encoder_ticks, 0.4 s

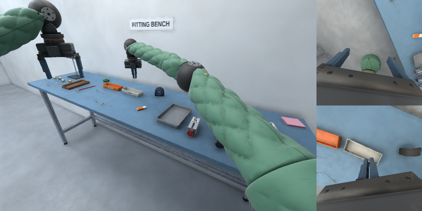R joints 100 7 -88 34 -95 90 -141, 1113 -90 145, 20 -5 -98, -21 -98 1, 5. L joints 99 41 -69 95 99 -116 57, 783 221 265, 0 0 -100, 0 -100 0, 110. Torso joints 453. Camera 153 -20 420, 85 -22 -48, -25 -97 1
3183,2131,1042,2437,968,3070,443,5,3171,2516,1261,3125,3174,734,2693,110,453

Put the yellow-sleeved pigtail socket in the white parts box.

3150,2171,1036,2514,962,3036,451,4,3171,2517,1261,3126,3174,734,2693,110,453
